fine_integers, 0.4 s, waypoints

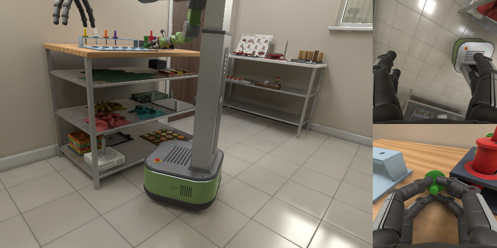R 477 -455 888, 96 2 -27, 2 -100 0, 2, tips 19 -10 145, 18 9 145, -18 8 145, -18 -8 145. L 333 504 987, 0 0 -100, 0 -100 0, 126, tips 18 74 147, 18 -74 147, -18 -74 147, -18 74 147. Base. Camera -342 1299 962, 25 -91 -34, -95 -29 7
47736,-45456,88778,-24989,-328,-18878,232,1851,-956,14500,1842,876,14475,-1842,802,14481,-1842,-807,14493,33286,50438,98680,31405,1,-30,12610,1842,7401,14657,1842,-7409,14653,-1842,-7408,14653,-1842,7408,14653,0,0,0

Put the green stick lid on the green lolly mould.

47718,-45446,88772,-24990,-330,-18881,0,1851,458,13714,1842,-1255,13315,-1842,-1319,13284,-1842,1314,13296,33278,50450,98677,31407,0,-14,12610,1842,7401,14657,1842,-7409,14653,-1842,-7408,14653,-1842,7408,14653,-19,-4,-1
